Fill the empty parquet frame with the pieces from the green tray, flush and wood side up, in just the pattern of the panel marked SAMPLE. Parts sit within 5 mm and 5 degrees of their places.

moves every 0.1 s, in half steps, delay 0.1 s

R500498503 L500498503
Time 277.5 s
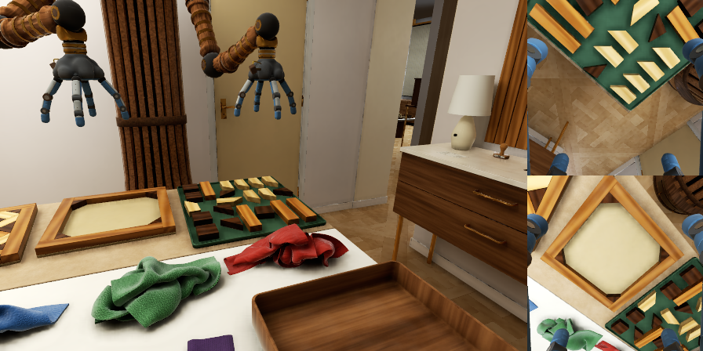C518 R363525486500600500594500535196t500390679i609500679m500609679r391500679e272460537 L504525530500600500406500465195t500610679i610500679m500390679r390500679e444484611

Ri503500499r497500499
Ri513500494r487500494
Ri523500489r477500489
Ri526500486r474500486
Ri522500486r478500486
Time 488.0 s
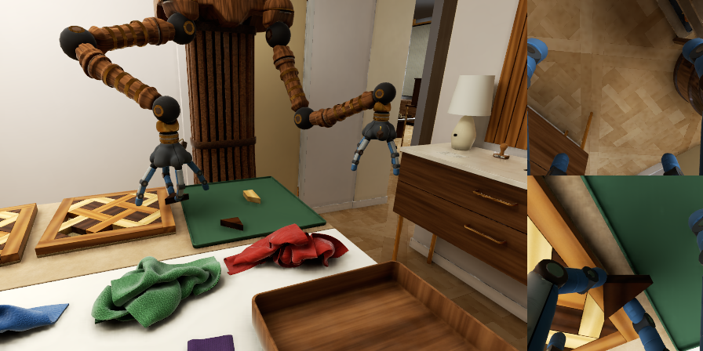C518 R424590483500600501559501419037t500472678i616500677m500528678r384500676e343470527 L617580549500600500410500456195t500610679i610500679m500390679r390500679e551544623

R421496423499516501500
R423498422499516501500e500506503
R424500426499514501500e506506497
R428500430499514501500e510508493
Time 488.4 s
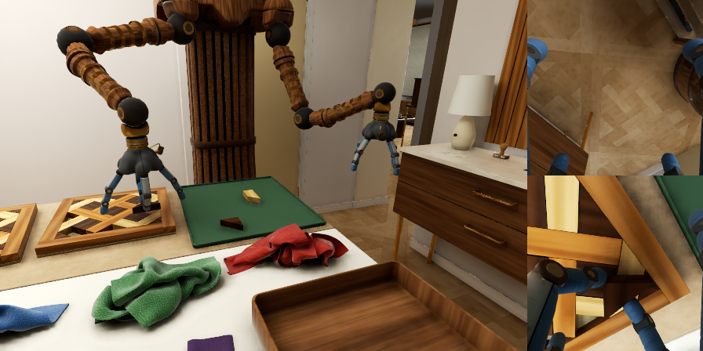C518 R406590465500600500548500413037t500472678i616500677m500528678r384500676e340470529 L617580549500600500410500456195t500610679i610500679m500390679r390500679e551544623

R438502441499512501500e512514495
R451504453499510501500e516514491
R467508467497508500500e516514491
R481512482
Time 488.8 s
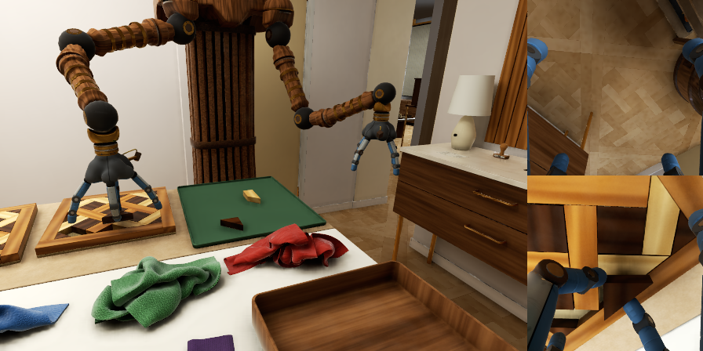C518 R392591451500600501540501408037t500472678i616500677m500528678r384500676e342472528 L617580549500600500410500456195t500610679i610500679m500390679r390500679e551544623

R492508494499502501500
R499502501
hold
hold
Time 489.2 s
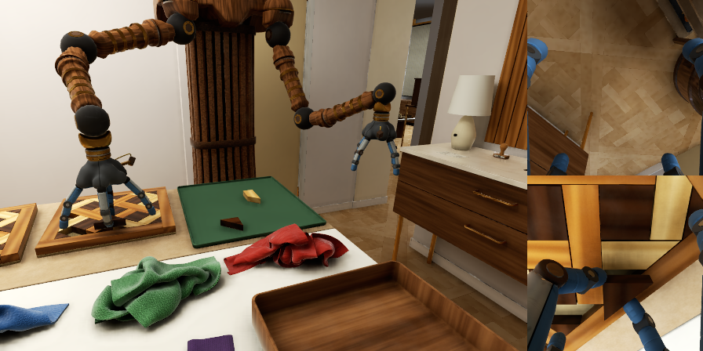C518 R389594448500600500538500408037t500472678i616500677m500528678r384500676e343474528 L617580549500600500410500456195t500610679i610500679m500390679r390500679e551544623

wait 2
R501496501
hold
R503496503
hold
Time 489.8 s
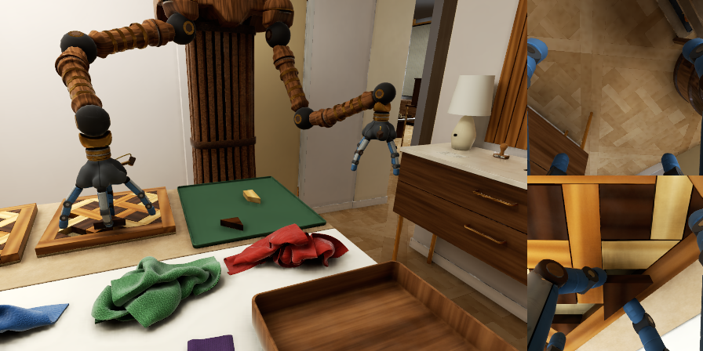C518 R389594448500600500538500408037t500472678i616500677m500528678r384500676e343474528 L617580549500600500410500456195t500610679i610500679m500390679r390500679e551544623

hold
hold
R497502508485500495500
R495504513474500489500
R498504513481502491500
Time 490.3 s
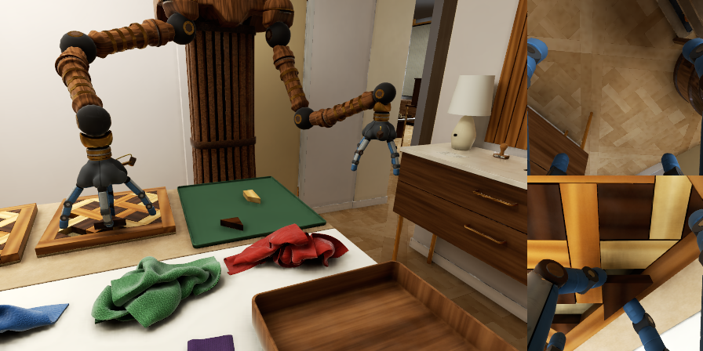C518 R389594448502600493538493408037t500472678i616500677m500528678r384500676e337474534 L617581548500600500410500457195t500610679i610500679m500390679r390500679e551544623

R501506507
R501506507
R501502507
R500500508
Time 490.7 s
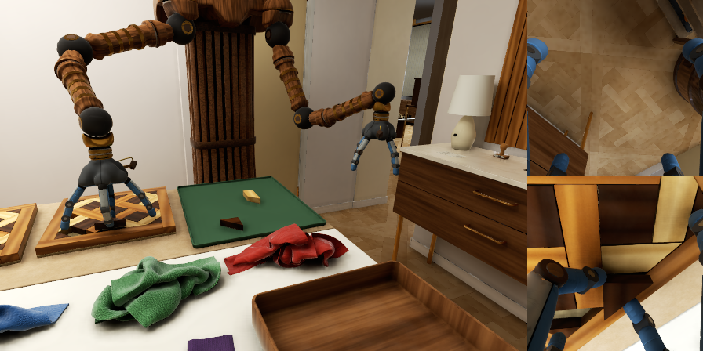C518 R389596449505599487537486408036t500473678i616500677m500528678r384500676e335475535 L617580549500600500410500456195t500610679i610500679m500390679r390500679e551544623

R500500506
R501502501508498503500
R503504497518498508500e549498455
R505504493518500508500
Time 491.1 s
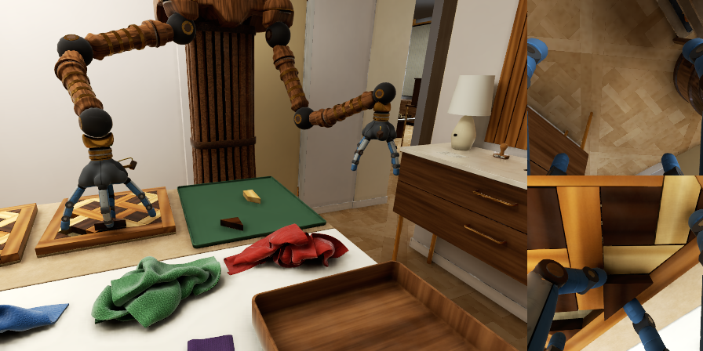C518 R389596450504600492538491408036t500473678i616500677m499528678r384500676e339475532 L617580549500600500410500456195t500610679i610500679m500390679r390500679e551544623

R506502495513502505500
R503498500506502503500
hold
hold
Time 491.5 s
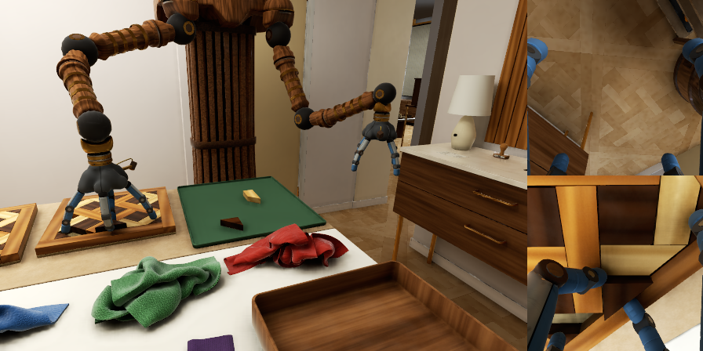C518 R389598449500600500537500407036t500473678i616500677m500528678r384500676e343475528 L617580548500600500410500457195t500610679i610500679m500390679r390500679e551544622

hold
Rt500507497m501488495
R501500501t500503499m500496498
R501498501t500499500m500501500
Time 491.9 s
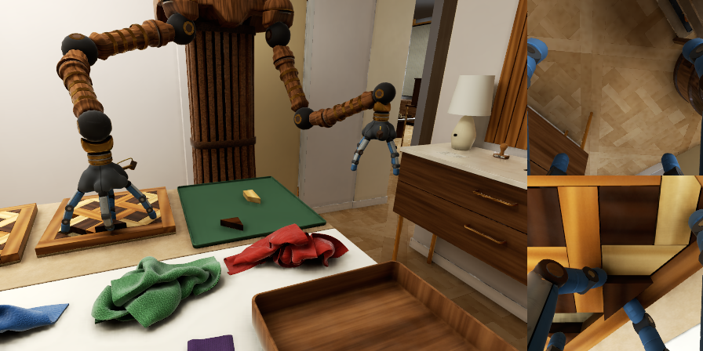C518 R389597449500600500537500407037t500472678i616500677m500528678r384500676e343475528 L617580549500600500410500456195t500610679i610500679m500390679r390500679e551544623

R500494503t500499500m500501500
R500486503t500498500m500502500
R501480504500498500500
R510478508500496500500i502500499r498500499
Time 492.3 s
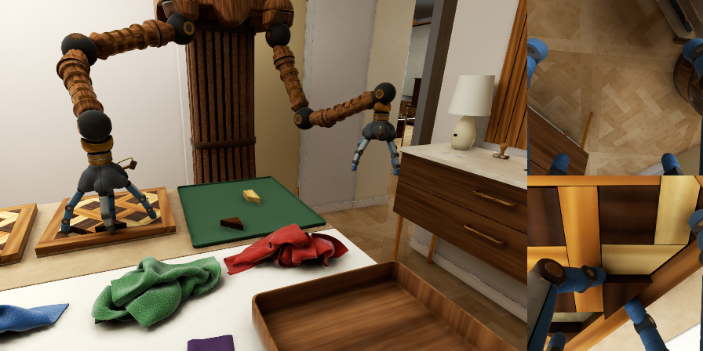C518 R389597449500600500537500407041t500470678i616500677m500531678r384500676e343475528 L617580549500600500410500456195t500610679i610500679m500390679r390500679e551544623

R522480515500492500500t500499500i510500495r490500495
R538484527500484500500t500498500i517500490m500501500r481500489
R552486539500476500500i521500487r482500490e508488490
R571490551500468500500t500498501i516500489m500501501r486500491e513484485
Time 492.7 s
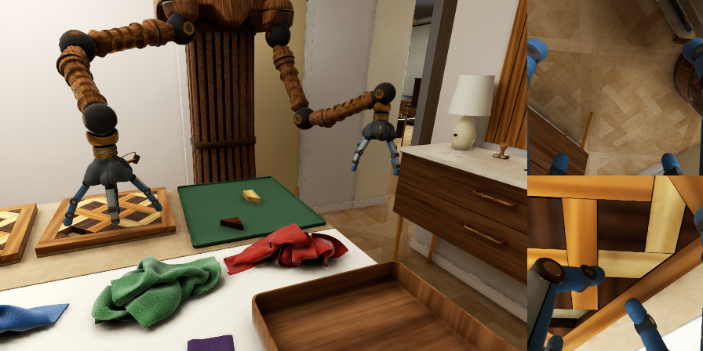C518 R394593452500600500544500410043t500469678i624500673m500531678r376500672e342472529 L617580549500600500410500456195t500610679i610500679m500390679r390500679e551544623

R588492561500462500500i514500490m500501501r490500493
R595496568501460501500i509500493r490500493
R596498569503458500500i506500495r492500494e531498477
R599498570501458499500r495500496e538500473
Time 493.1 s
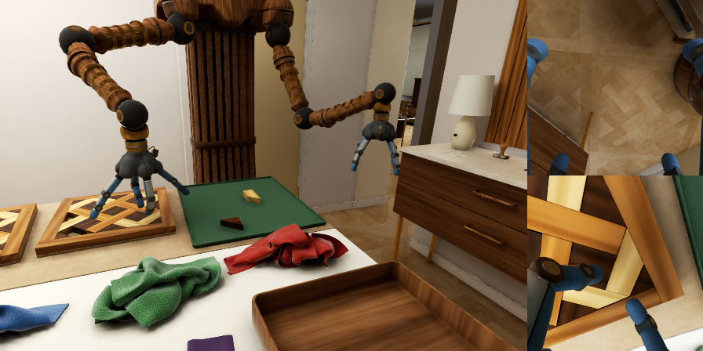C518 R412591464499600499567500426046t500467679i643500660m500533679r359500662e344470526 L617580549500600500410500456195t500610679i610500679m500390679r390500679e551544623

R597498568500458500500e541502474
R597498568500458500500i503500498e547502471
R597498571501458499500e555506468
R597498571501458499500i502500498e558506469
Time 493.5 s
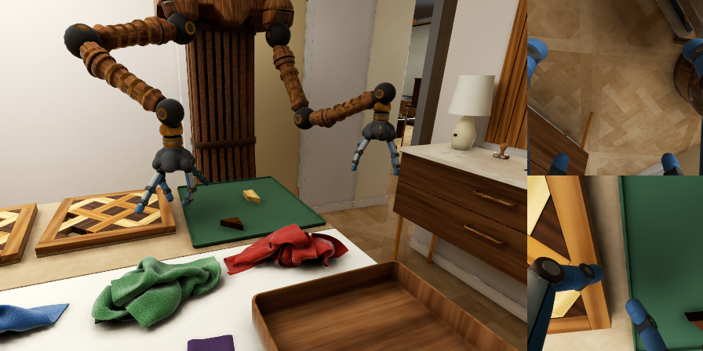C518 R434592480500600499588500452047t500467679i644500660m500533679r355500658e353469520 L617580549500600500410500456195t500610679i610500679m500390679r390500679e551544623

R597498568501458499500i501500499e564508469
R597496568500458500500e574508468
R597496568500458500500e579508468
R597498571501456499500e585512471
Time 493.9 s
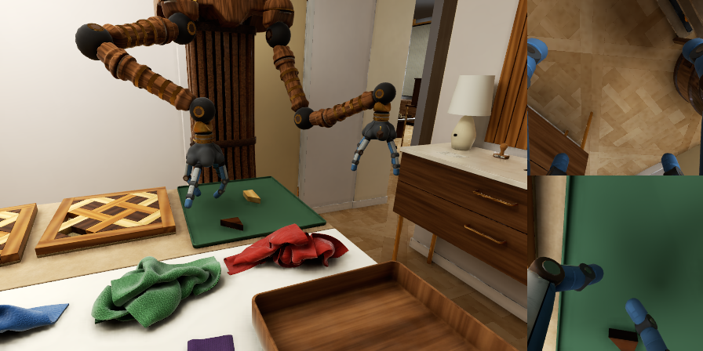C518 R455591495500600499599500483047t500467679i646500657m500533679r354500658e366470514 L617580549500600500410500456195t500610679i610500679m500390679r390500679e551544623

R596500569501458499500e588512474
R592500565500460500500e589512478
R584502559500464500500e586514484
R569506548500470500500e571512489
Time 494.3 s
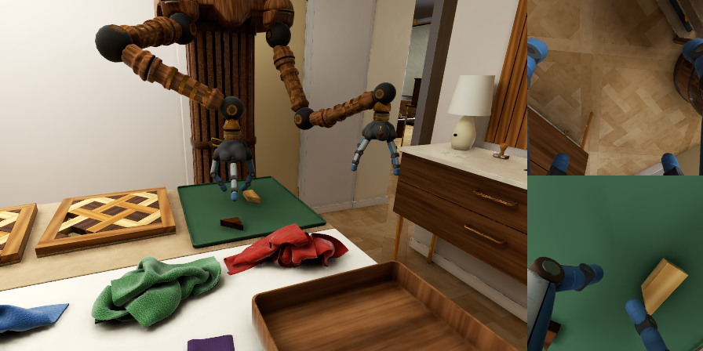C518 R477592510500600500599500516047t500467679i646500657m500533679r354500658e385471508 L617580549500600500410500456195t500610679i610500679m500390679r390500679e551544623

R551510538500478500500e557514494
R531514525501486499500e537514499
R516514515500492497500
R504508507
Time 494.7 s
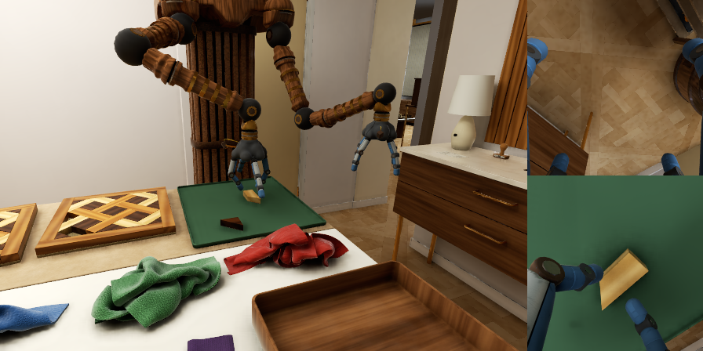C518 R489595518499600500594500535047t500467679i646500657m500533679r354500658e399475507 L617580549500600500410500457195t500610679i610500679m500390679r390500679e551544623

hold
R500498500500500500500
hold
R499500501
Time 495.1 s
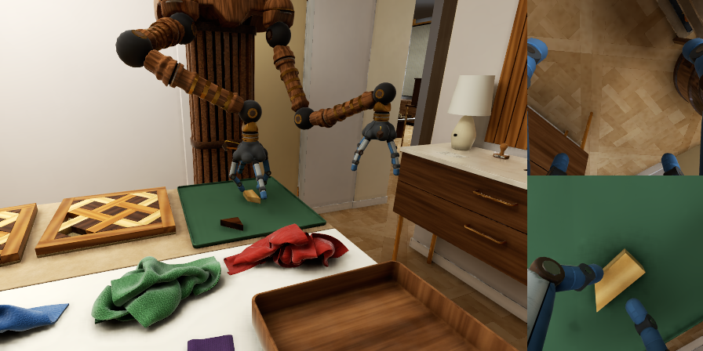C518 R490595519500600500594500535047t500467679i646500657m500533679r354500658e399475507 L617580549500600500410500456195t500610679i610500679m500390679r390500679e551544623

R499506501
R499512501
R499520501
R499524501
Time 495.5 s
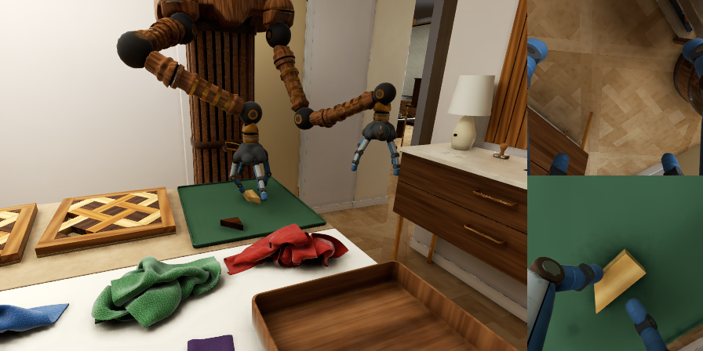C518 R490597519500600500594500535047t500467679i646500657m500533679r354500658e399476507 L617580549500600500410500456195t500610679i610500679m500390679r390500679e551544623

R500520503
R499512501
R499504501
hold
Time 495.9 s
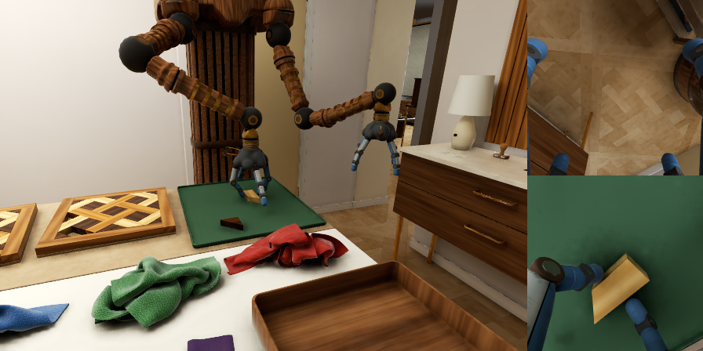C518 R490602519500600500594500535047t500467679i646500657m500533679r354500658e400479508 L617580549500600500410500456195t500610679i610500679m500390679r390500679e551544623

hold
hold
hold
R497500500
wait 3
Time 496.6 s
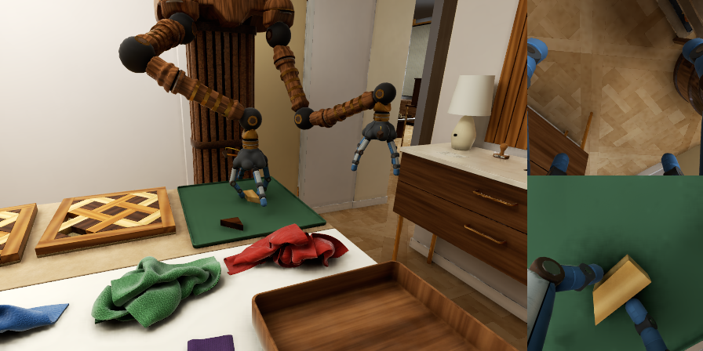C518 R489602519500600500594500535047t500467679i646500657m500533679r354500658e400479508 L617580549500600500410500456195t500610679i610500679m500390679r390500679e551544623

Rt500506500m500494500
hold
Rt500506500m500494500
Rt500503499m500495498
Rt500507496i495500504m500490495r504500503
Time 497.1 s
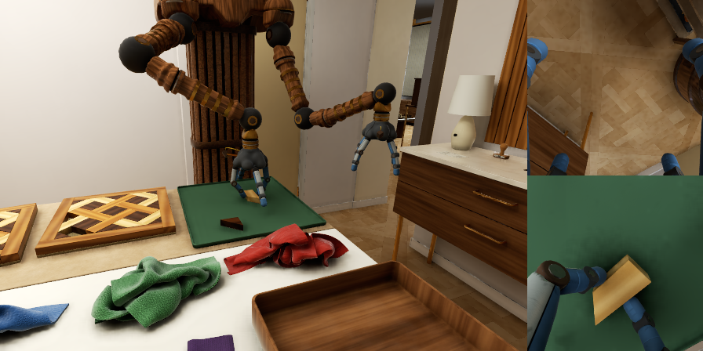C518 R489602519500600500594500535037t500472680i646500657m500528680r354500658e400479508 L617580549500600500410500456195t500610679i610500679m500390679r390500679e551544623

Rt500511494i493500506m500484491r507500506
R500494503t500511494i492500506m500484492r508500506
R498486504t500511495i492500506m500483492r508500506
R499474501t500511494i492500506r508500506
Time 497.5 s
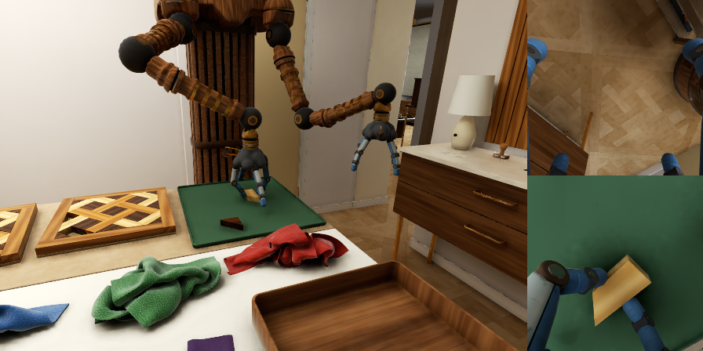C518 R489601519500600500594500535034t500473678i638500664m500527678r363500664e399479508 L617580549500600500410500456195t500610679i610500679m500390679r390500679e551544623

R499466501i492500505r508500505
R494464500i492500505r508500505e496474493
R486470494500498500500i492500505r508500505
R471474483500494500500t500511495i492500505r508500505
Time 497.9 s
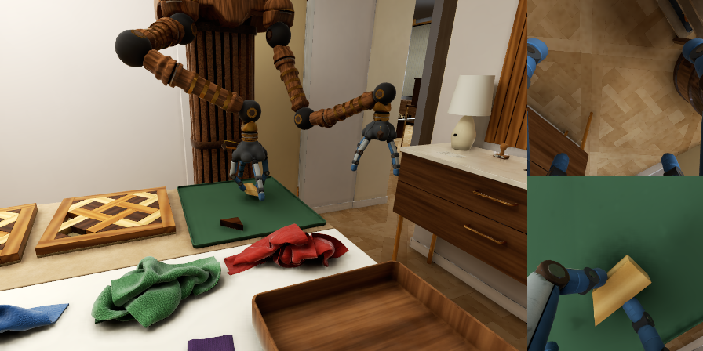C518 R489594518500600500593500536034t500474678i629500669m500527678r371500670e398475507 L617580549500600500410500456195t500610679i610500679m500390679r390500679e551544623

R456480475500490500500i492500505r509500505
R437486463500488500500i491500504r509500504
R419490452500486500500i492500504r507500503e436468507
R406494445500484500500e433464510
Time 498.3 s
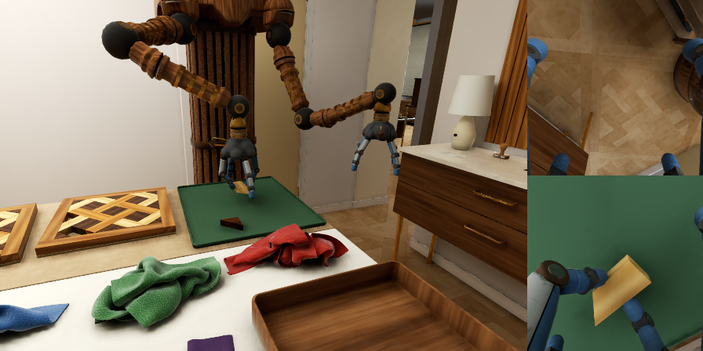C518 R477591511500600500590500543034t500473678i619500675m500527678r381500675e389469507 L617580549500600500410500456195t500610679i610500679m500390679r390500679e551544623

R404496442501482501500e431470514
R402498440501482501500e434474517
R402498440500482500500e438474518
R402498440500482500500e442478520
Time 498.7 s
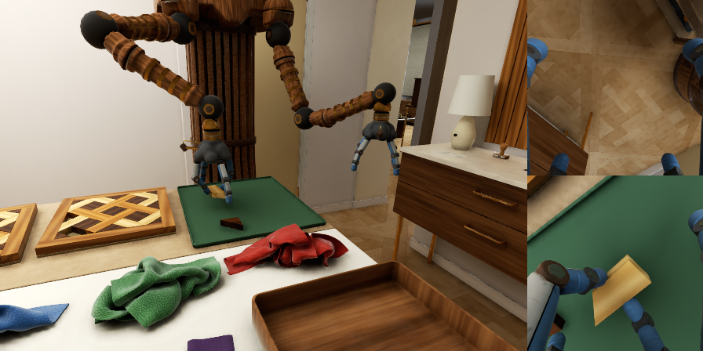C518 R456590497500600500583500555034t500473678i616500677m500527678r383500676e372461510 L617580549500600500410500456195t500610679i610500679m500390679r390500679e551544623

R402498443500482500500e448480520
R404498442499482501500e449480522
R404498442499482501500e455490522
R404498442499482501500e458488522
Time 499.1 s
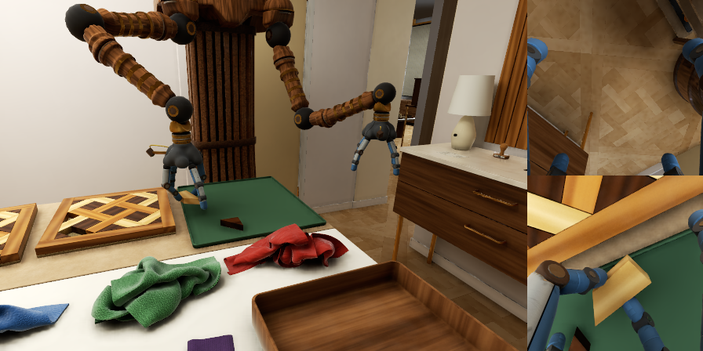C518 R434590484500600500574500567034t500473678i616500677m500527678r383500676e359456515 L617580549500600500410500456195t500610679i610500679m500390679r390500679e551544623

R404498442500482500500e461490522
R404498442500482500500e464502522
R404496442499482501500e458530531
R404496442499482501500e459536532
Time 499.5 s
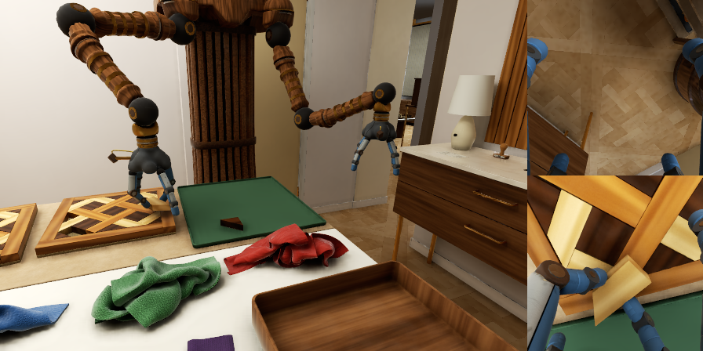C518 R409590468500600500562500578034t500473678i616500677m500527678r383500676e346456523 L617580549500600500410500456195t500610679i610500679m500390679r390500679e551544623

R402498443499484501500e475524520
R405498443499482501500e485518513
R405496441497482500500e490518512
R406498445499482501500e498524504
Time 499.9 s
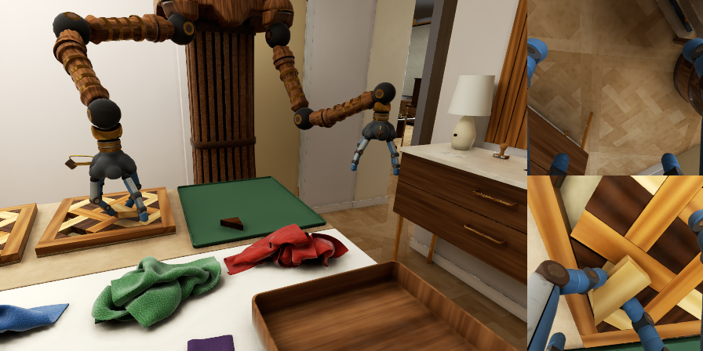C518 R387590454500600500551500586034t500473678i616500677m500527678r383500676e340461527 L617580549500600500410500456195t500610679i610500679m500390679r390500679e551544623

R412502448499484501500e504526502
R426502454497486500500e507526499
R441504465499488501500e513526496
R459510478499492501500e514524495
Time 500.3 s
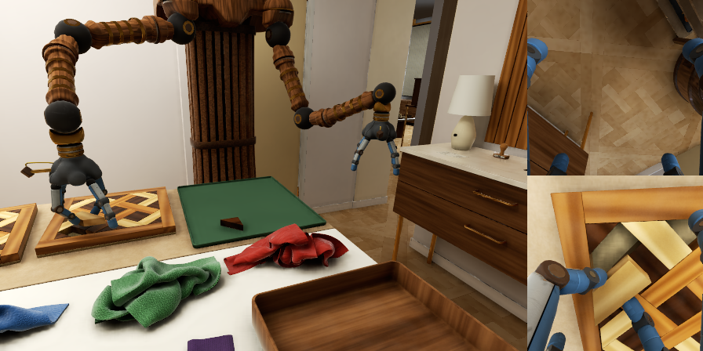C518 R371591444501600501542499591034t500473678i616500677m500527678r383500676e340464528 L617580549500600500410500456195t500610679i610500679m500390679r390500679e551544623

R478512488499496501500
R490508495
hold
hold
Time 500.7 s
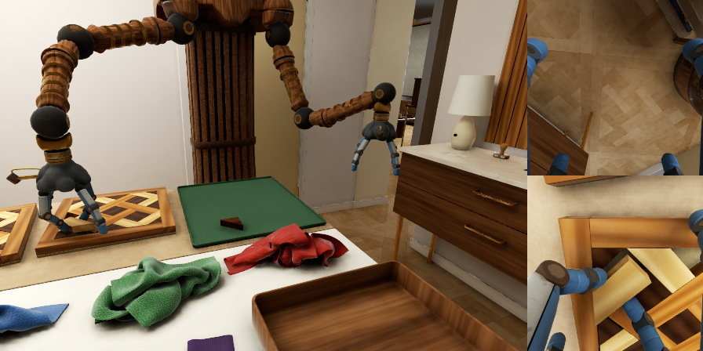C518 R366594441500600501539499592034t500473678i616500677m500527678r383500676e342468528 L617580549500600500410500456195t500610679i610500679m500390679r390500679e551544623

R500496503499500501500
hold
R499498499506500497500
R496500493517498492500
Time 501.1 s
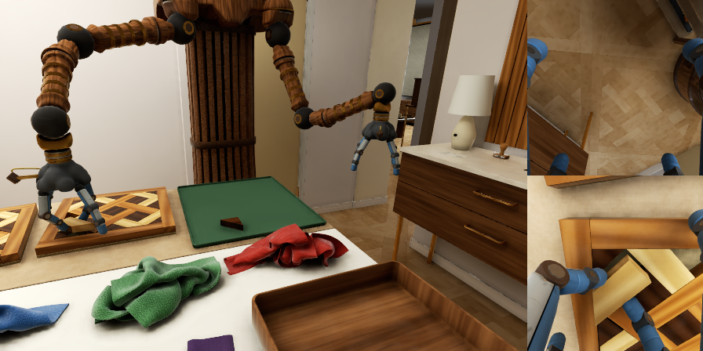C518 R366594441500600501539499592034t500473678i616500677m500527678r383500676e342468528 L617580549500600500410500456195t500610679i610500679m500390679r390500679e551544623

R497504494523498490500
R501508499514500495500
R501508501
R499500501
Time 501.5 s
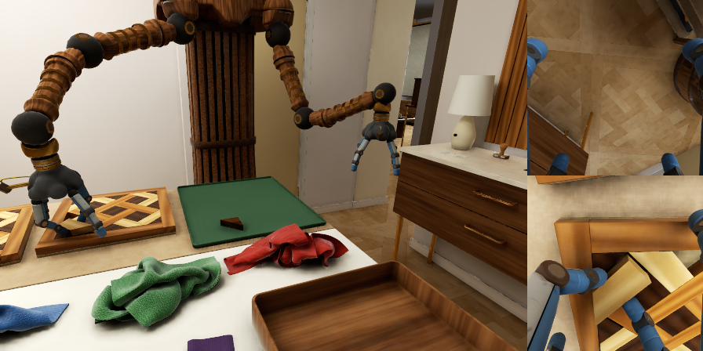C518 R366596440505599513538486591034t500473678i616500677m500527678r383500676e351476523 L617580548500600500410500457195t500610679i610500679m500390679r390500679e551544623

R496498501
R497498500
R499498501499500501500
R501500504488500505500
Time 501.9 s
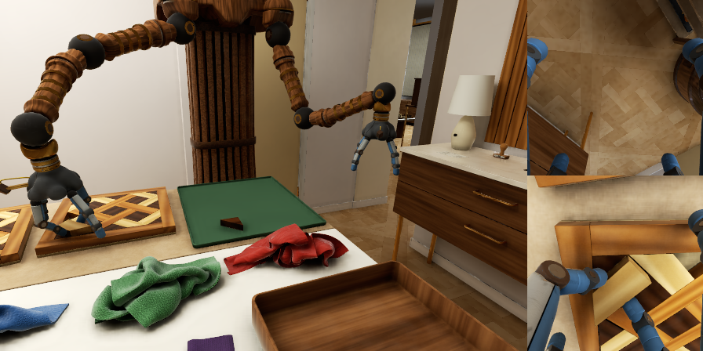C518 R365596440505599513538486591034t500474678i616500677m500527679r383500676e352476523 L617580549500600500410500456195t500610679i610500679m500390679r390500679e551544623

R501502507481500509500
R502502509483500508500
R501502507487500504500e484486506
R501502504493500501500t500510495m501482491r501500501
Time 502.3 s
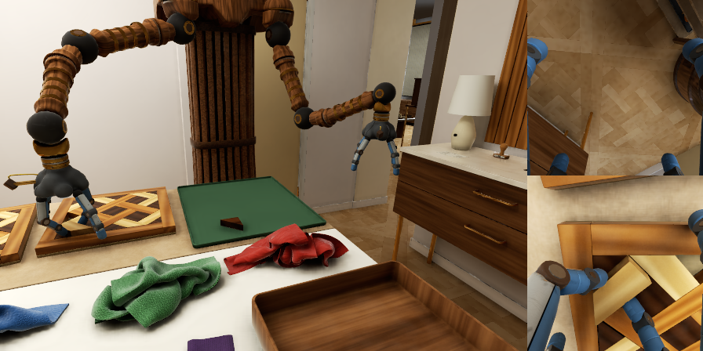C518 R366597440500600502538498592034t500474678i616500677m500528679r383500676e345473526 L617580549500600500410500456195t500610679i610500679m500390679r390500679e551544623

hold
hold
hold
Rt500507497m501487494
R500498503t500502499m500496498
